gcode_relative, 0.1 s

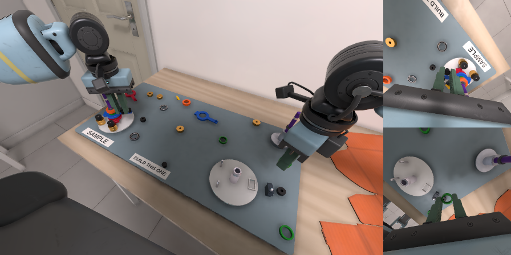R 473 -103 99, -1 0 -100, 86 -51 -1, 25. L 479 370 95, -1 0 -100, -43 90 0, 13. Base. Head 22 47. Camera 218 30 409, 63 26 -73, 38 -93 0

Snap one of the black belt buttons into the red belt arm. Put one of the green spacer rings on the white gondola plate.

T1 G91 G1 X-10.3 Y17.7 Z3.3 A-0.2 B0.2 C-4.7 S19.4
T2 G91 G1 X21.3 Y11.6 Z1.8 A0.3 B0.3 C4.5 S6.2
